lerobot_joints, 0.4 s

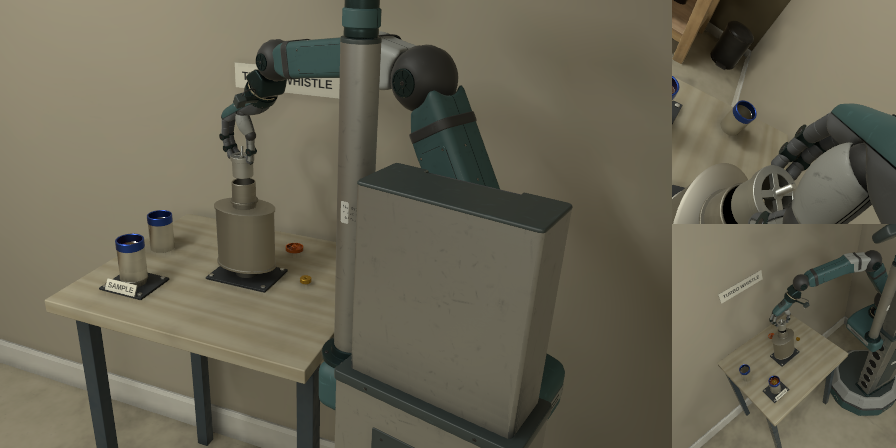R joints -79 22 77 43 -3, 171 625 1046, 3 0 -100, 16 99 0, 42, tips 15 15 124, 22 72 126, 4 73 125. Torso joints 491. Base. Camera -764 -304 1458, 74 54 -40, 59 -80 2
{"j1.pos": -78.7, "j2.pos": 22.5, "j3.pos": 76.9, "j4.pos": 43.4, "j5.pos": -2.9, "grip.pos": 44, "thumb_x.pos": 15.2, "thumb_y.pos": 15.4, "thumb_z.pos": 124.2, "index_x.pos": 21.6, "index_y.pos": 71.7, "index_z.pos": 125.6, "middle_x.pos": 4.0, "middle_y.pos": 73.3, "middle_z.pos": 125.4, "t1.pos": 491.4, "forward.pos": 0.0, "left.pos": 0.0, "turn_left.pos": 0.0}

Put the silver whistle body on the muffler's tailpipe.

{"j1.pos": -78.7, "j2.pos": 22.4, "j3.pos": 79.5, "j4.pos": 40.4, "j5.pos": -3.3, "grip.pos": 28, "thumb_x.pos": 16.0, "thumb_y.pos": 30.0, "thumb_z.pos": 122.2, "index_x.pos": 21.1, "index_y.pos": 62.4, "index_z.pos": 123.8, "middle_x.pos": 4.2, "middle_y.pos": 68.9, "middle_z.pos": 124.2, "t1.pos": 491.4, "forward.pos": 0.0, "left.pos": 0.0, "turn_left.pos": 0.0}
